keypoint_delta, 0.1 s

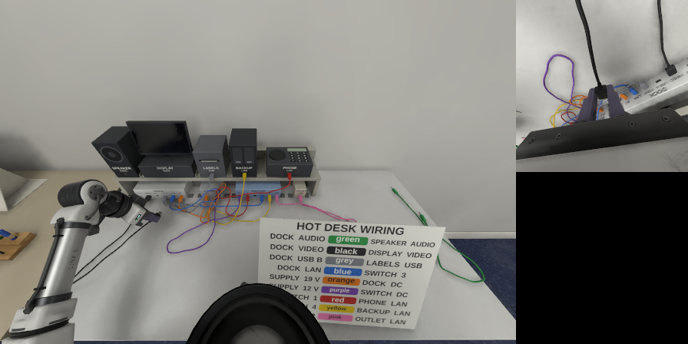R -365 523 331, 19 93 32, -85 0 52, 19. Base. Head 0 43. Camera 622, 0 68 73, 100 0 0

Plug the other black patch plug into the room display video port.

R508455522471500521501500495 B500500500
